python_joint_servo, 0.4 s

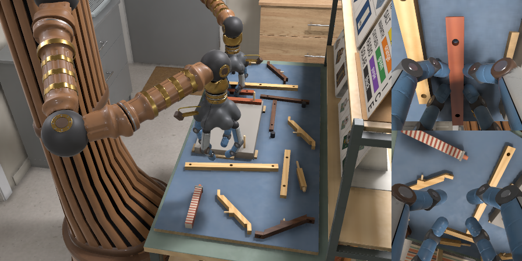R joints 72 66 -95 121 66 -98 -22, 550 -332 194, 0 0 -100, 34 94 0, 48, tips 0 -34 179, 34 0 179, 0 34 179, -34 0 179. L joints 68 61 -116 118 53 -83 -165, 498 249 33, 0 -1 -100, 72 -70 0, 31, tips 0 25 179, 26 -1 179, 1 -26 179, -27 1 179. Torso joints 505. Base. Camera 759 -1334 1052, -21 76 -61, 97 22 -5
right.servo_j([1.255, 1.144, -1.659, 2.116, 1.154, -1.715, -0.378])
right.gripper.move(0.048)
right.move_thumb(0.000, -0.034, 0.179)
right.move_index(0.034, 0.000, 0.179)
right.move_middle(0.000, 0.034, 0.179)
right.move_ring(-0.034, 0.000, 0.179)
left.servo_j([1.191, 1.070, -2.031, 2.056, 0.919, -1.443, -2.888])
left.gripper.move(0.031)
left.move_thumb(0.000, 0.025, 0.179)
left.move_index(0.026, -0.001, 0.179)
left.move_middle(0.001, -0.026, 0.179)
left.move_ring(-0.027, 0.001, 0.179)
torso.move(0.505)
base.move(0.000, 0.000, 0.000)

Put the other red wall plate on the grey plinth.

right.servo_j([1.255, 1.145, -1.658, 2.117, 1.154, -1.716, -0.378])
right.move_thumb(0.000, -0.034, 0.178)
left.servo_j([1.191, 1.069, -2.035, 2.056, 0.908, -1.443, -2.883])
left.gripper.move(0.013)
left.move_thumb(0.000, 0.019, 0.176)
left.move_index(0.017, 0.001, 0.175)
left.move_middle(-0.001, -0.016, 0.175)
left.move_ring(-0.018, -0.002, 0.175)
